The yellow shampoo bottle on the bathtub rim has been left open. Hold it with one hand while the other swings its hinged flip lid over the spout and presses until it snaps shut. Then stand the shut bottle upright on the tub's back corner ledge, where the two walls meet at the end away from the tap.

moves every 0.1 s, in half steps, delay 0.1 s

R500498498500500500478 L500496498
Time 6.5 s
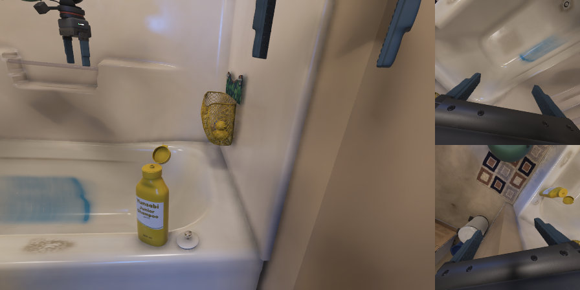C520 R525497308500600500421500561110e589458201 L385512439500600500421500561110e279473372

R493502504502498500500 L509504487501504496500
R483510514504496499460 L522518472503510489500
R473518525505494497466 L535532457506516484500
R465526533507494496466 L543542447507520478500
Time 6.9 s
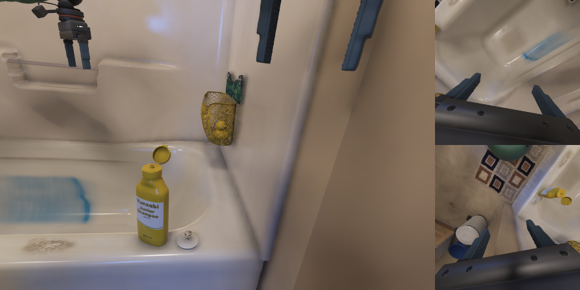C520 R522499311501600501420500560068e589458203 L388515435505600501424503565110e278473371

R460528538507494496500 L549546441507522476500
R460528538507492496477 L551546438507524476497
R458528539507492496500e490512560 L552546436508524473500
R460530538507492496477e491512556 L552546436508524473500
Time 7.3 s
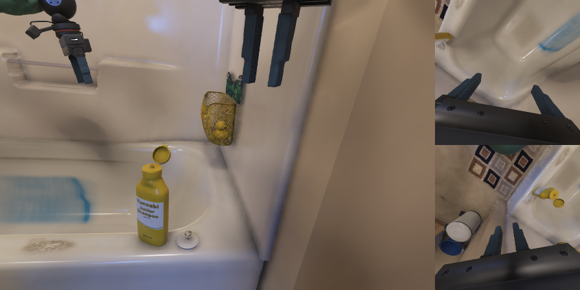C520 R514505319504600507417499555022e588461214 L399525423523597504438511577107e273475367

R460528538509492496500e487510557 L550546434508524473500
R458528539509492496500 L552546434508524473500
R459528537507492496500 L550546436506524474500
R460526538508492498500 L550546436506524474500
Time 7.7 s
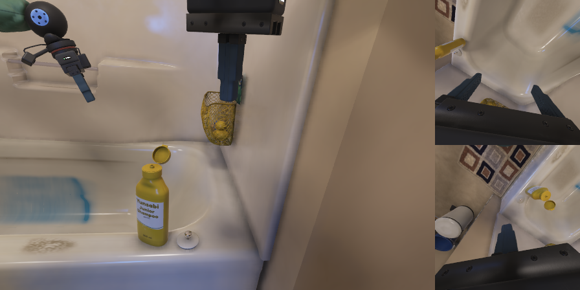C520 R505512328506599512414499550000e585463226 L410536410542591504455517588107e269477364

R460528538508492498500 L550546434508524473500
R458528539509492496500 L550546434508524473497e508512506
R460528538509492496500 L549544437507524476500e513514511
R460528538507492496500 L548544435507524476500e518520514
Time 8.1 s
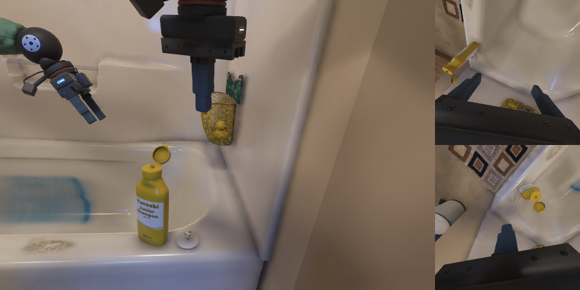C520 R496518337508598518411499545000e582466237 L421547396559581500475518595107e269479364

R460528538507492496500 L550546433508524473500
R460526538509492496500 L549544437508522473500
R459528537509492496500 L548544435508522475500
R458528539507492496500 L549544431507524476497
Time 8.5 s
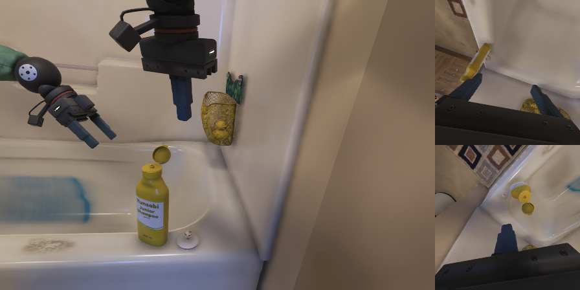C520 R487525346510597524408499539000e577469248 L432557383572569492496515599104e272484366

R458526539507492496500 L548544433507524476500
R458526539508492498500 L548544433508524475500
R463524534508492498500 L547544431508524473500
R471520525507494496500 L546542433506522474500
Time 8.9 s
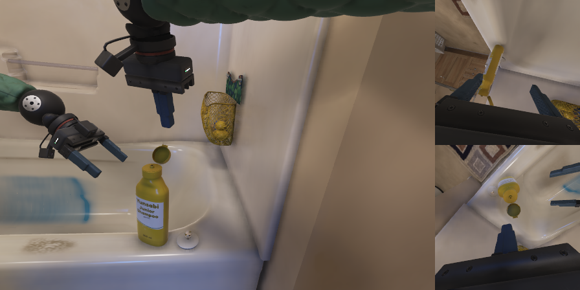C520 R478532355510595530406500534000e571473259 L442568368581555482516509598101e278493370

R481510517 L541538441507520478500
R491502506 L533530451506518482500
L521518466505512488500e520550497
L510506483502504493500
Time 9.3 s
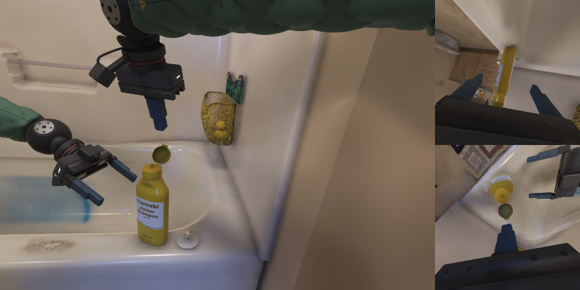C520 R474534358511594532405500532000e568475264 L450576357586543472531501595101e285507371

L503496495
L500498498500500500500
hold
L501496498
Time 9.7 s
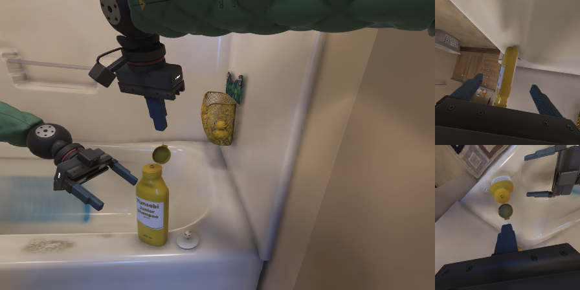C520 R474534358511594532405500532000e568475264 L451577356586542471531500595101e285509370

hold
R501494496
hold
hold
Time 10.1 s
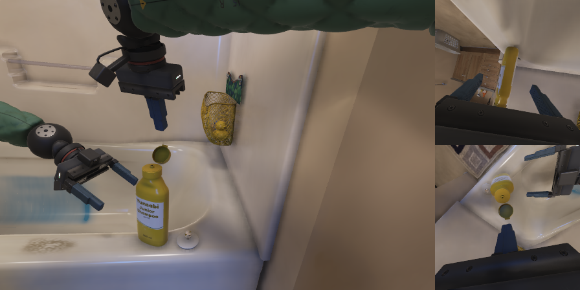C520 R475534358511594532405500532000e568475264 L451576356586542471531500595101e285509370

hold
L517504492500500500496
L534510486
L555518481
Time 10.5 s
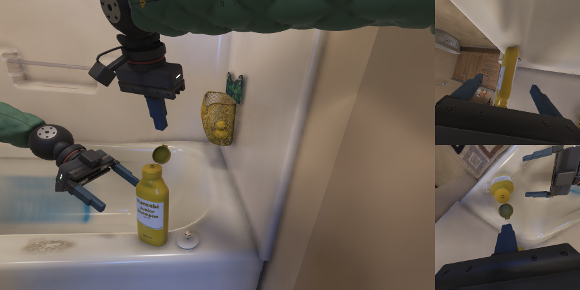C520 R475534358511594532405500532000e568475264 L453577355586542471532500595101e286510371

L567524478500500502496e577522537
L576526473e590520542
L572524472502500500496e589514538
L558520478
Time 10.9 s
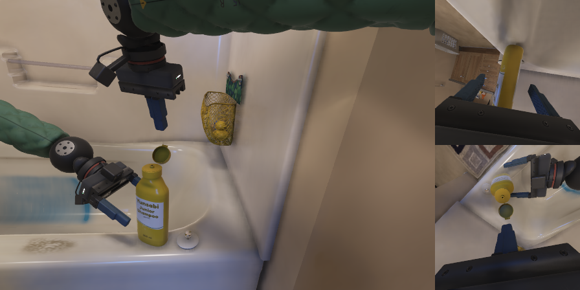C520 R475534358511594532405500532000e568475264 L466582351586542471532500595093e301514378

L541510484500500500496
L522504489
L507500494500500502496
hold
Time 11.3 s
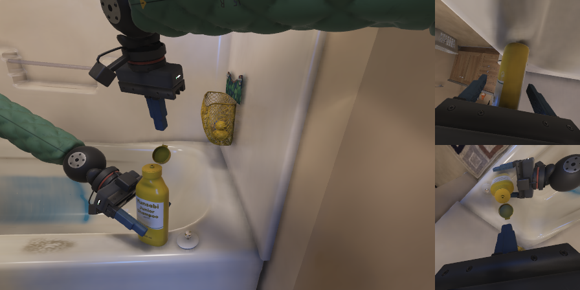C520 R475534358511594532405500532000e568475264 L475586348586542471532500595081e313514383

L501496496500500500496
hold
L501496496502500500496
hold
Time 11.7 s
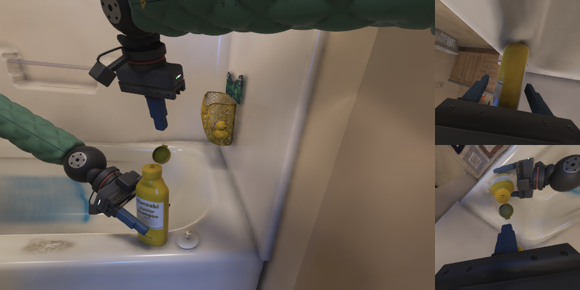C520 R475534358511594532405500532000e568475264 L475586348586542471532500595073e313515383

L501496496500500500496
hold
L501496494500500502496
hold
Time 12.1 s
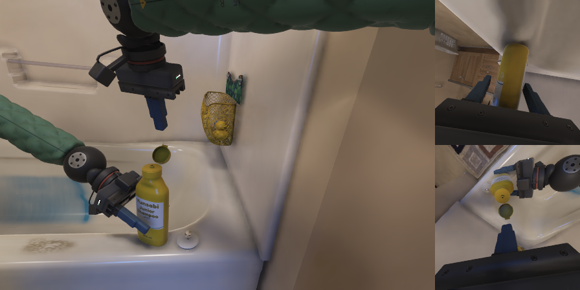C520 R474534358511594532405500532000e568475264 L475586348586542471532500595065e313515383

L501496496500500500496
L501496496
L501496496502500500496
hold
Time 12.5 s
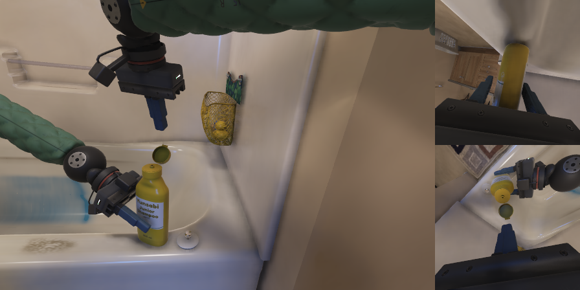C520 R474534358511594532405500532000e568475264 L475586348586542471532501595061e313515383

L501496496500500500496
hold
L501496496500498500496
hold
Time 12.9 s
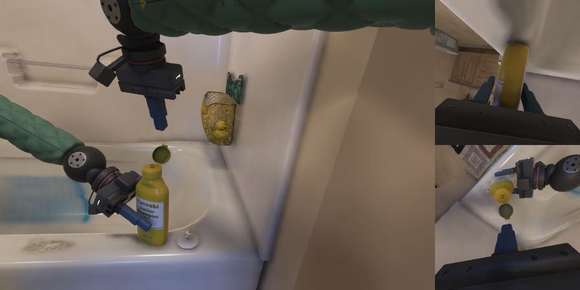C520 R474534358511594532405500532000e568475264 L475586348586542471532500595049e313515383

L503496495500500502496
hold
L501496496502500500496
hold
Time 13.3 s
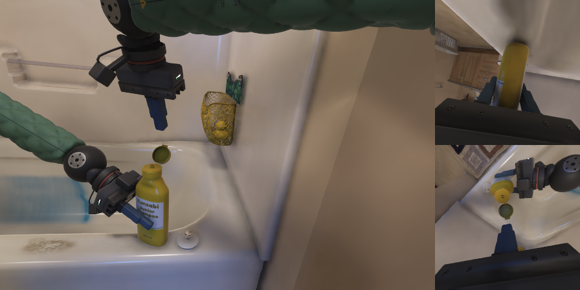C520 R475534358511594532405500532000e568475264 L475586348586542471532500595044e314513384

L501496496500500500496
hold
hold
hold
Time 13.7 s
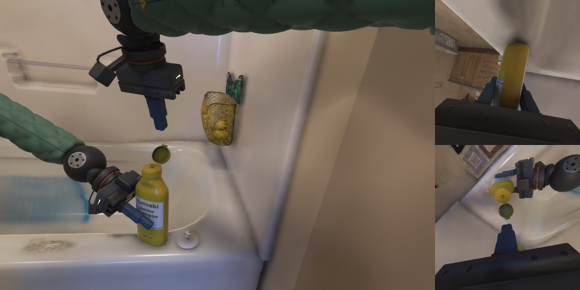C520 R475534358511594532405500532000e568475264 L475586348586542471532501595044e313514383

hold
L502494493
L502492491
hold
hold
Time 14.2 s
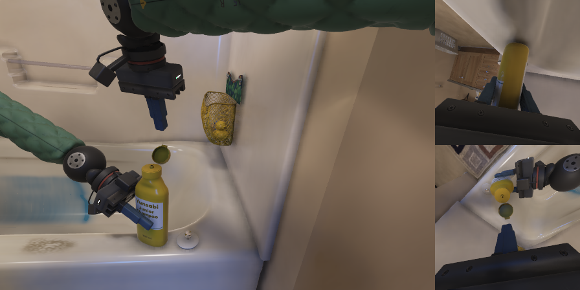C520 R475534358511594532405500532000e568475264 L475586348586542471532500595044e314513384

hold
R500500500 L501492485507502496500e487540480
R499504502500498500500 L500490484515500494500e470570462
R499518504 L497492486517498496500e469570458
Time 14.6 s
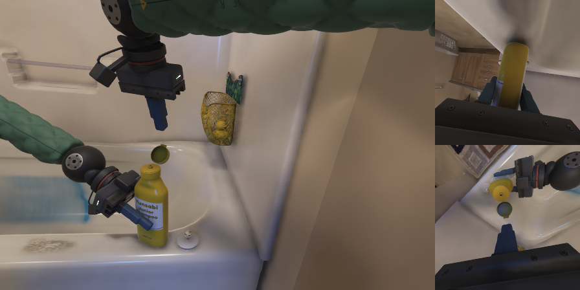C520 R475534358511594532405500532000e568475264 L475585347586542471533498594044e313515383

R501530506 L495490489517498494500
R503546505 L498490492511498495500
R502552501
R495530481
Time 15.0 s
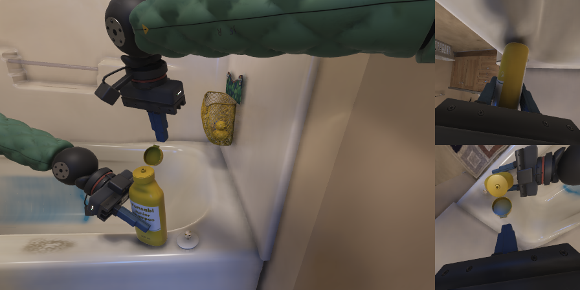C520 R475543360511594532405500531000e567479265 L474585346588542477531487594044e306527375

R488506458496500501500
R485492454494500501500 L501494498496502501500
R486494460495500503500 L502496501490500502500
R491506469493500504500 L505496505488500503500
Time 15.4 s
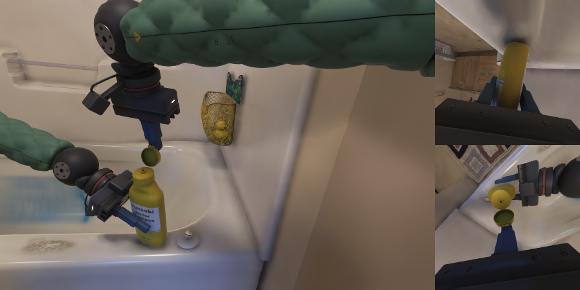C520 R472544353510595530405500531000e568481263 L474585346588542476532488594044e306526375

R492514477492500502500 L505500503489500505500e524478521
R495520489492500502500 L503498505489500505500e515488513
R500526498493500504500 L502498501489500505500
R502526501 L502496500492500502500
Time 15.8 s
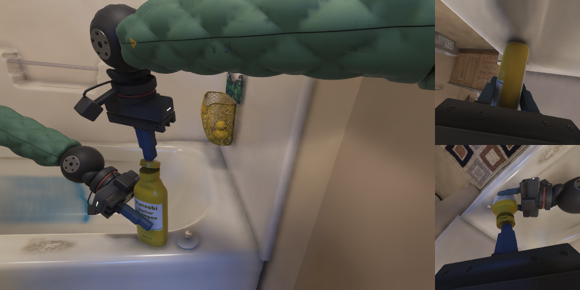C520 R471548349508596525405500531000e568483263 L475586347586542473532497595044e309522379

R502524500
R501524498
R502526500
R502528500
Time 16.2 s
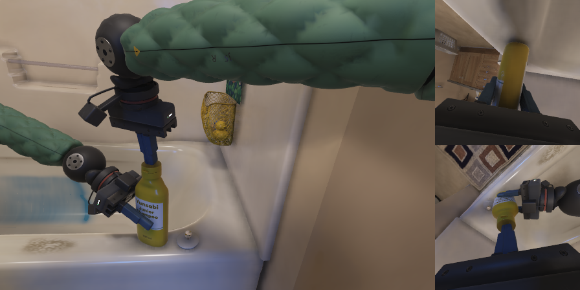C520 R471550350507597524405499531000e568484263 L475586348586542471532500595044e310521379

hold
hold
R501498498
R501468496 L501490496
R501432485 L501480498
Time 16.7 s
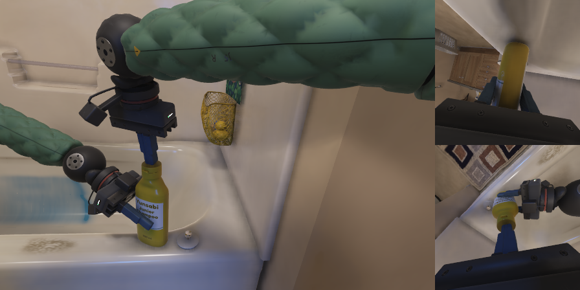C520 R471550350507597523405500531000e568484263 L475586348586542471532500595044e310521379

R496410466 L500464502
R493422444 L499452523502494500500
R492442424 L500450549500490500500
R491462412 L500466578500484500500
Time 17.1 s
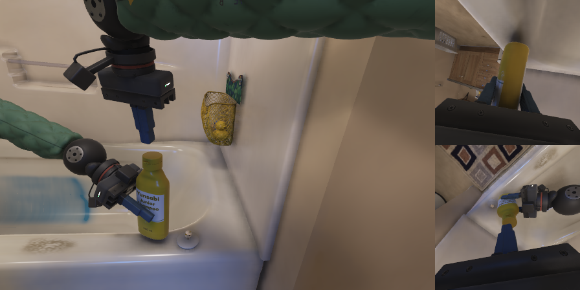C520 R471536344507597524405500531000e571476260 L475580351587542473530500595044e309518380

R491476412 L503488596500480500500
R493484428 L502498609500478500500
R494488448e508490484 L502498609500478500500
R497494470e504494493 L500498611502476500500e508492506
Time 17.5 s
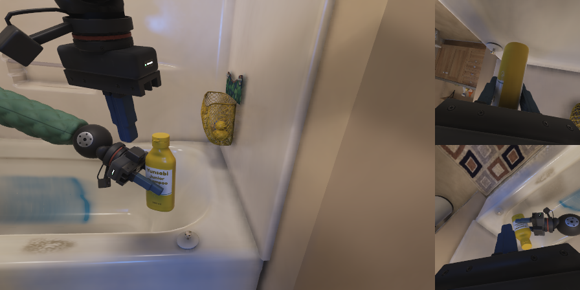C520 R469530326507597524405499531000e575473253 L475577371589542484517501598044e306515380

L500498609502476500500
L499498607500476500500
L500500609500476500500
L499498607502478500500
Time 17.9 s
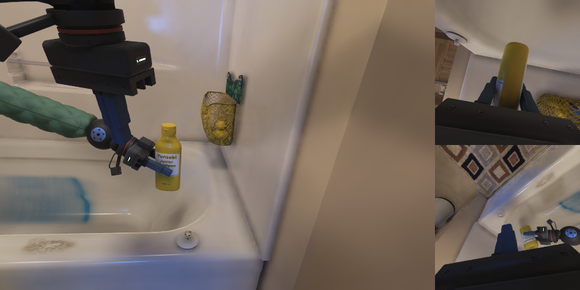C520 R469529323507597523405500531000e576472251 L475577393591542498502500600044e306514381

L498498612502476500500
L498498612500476500500
L500498609500476500500
L500498609500478500500
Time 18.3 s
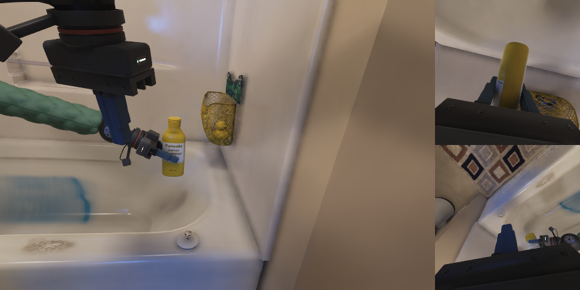C520 R469529323507597523405500531000e576472251 L474578420590542515483501599044e308518380

L498500610502476500500
L498496612502476500500
L497500608500476500500
L498496610502476500500
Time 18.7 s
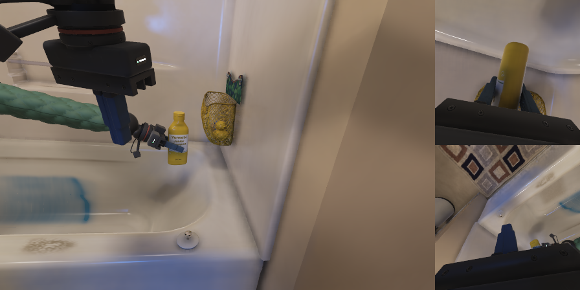C520 R469529323507597523405500531000e576472251 L474579441586542528469501595044e314524380

L498496610502476500500
L497496608500478500500
L497498608500478500500
L498496610502476500500
